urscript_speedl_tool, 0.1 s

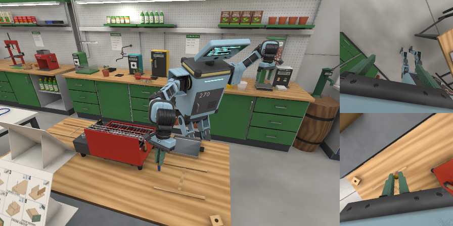R -46 543 580, -14 97 -21, -81 1 59, 13. L 687 356 1234, 0 100 0, -90 0 -43, 110. Base. Camera 1615, 0 46 89, 100 0 0

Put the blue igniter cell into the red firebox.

speedl(in_tool([0.000, 0.000, 0.000, 0.00, 0.00, 0.00]), a=5) # right
rq_move(255) # right
speedl(in_tool([0.000, 0.000, 0.000, 0.00, 0.00, 0.00]), a=5) # left
rq_move(0) # left
set_base([-0.001, -0.011, -0.03])
